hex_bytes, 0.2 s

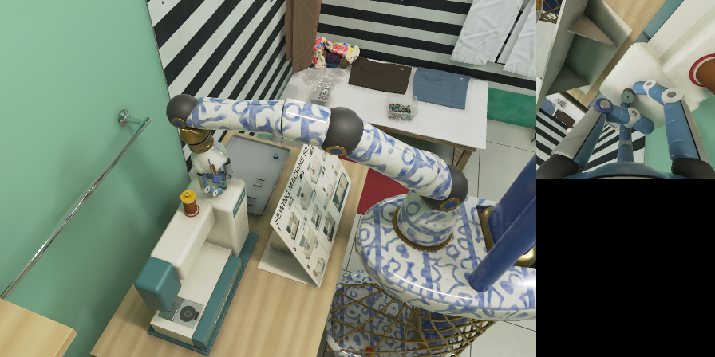R -118 807 651, 25 97 0, -95 25 17, 34, tips 0 28 102, 18 10 146, -22 12 148. Base. Camera 1102, 0 77 64, 100 1 0

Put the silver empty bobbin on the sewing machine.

800800800800800800BCB80080080081E8167FF800800800800800800
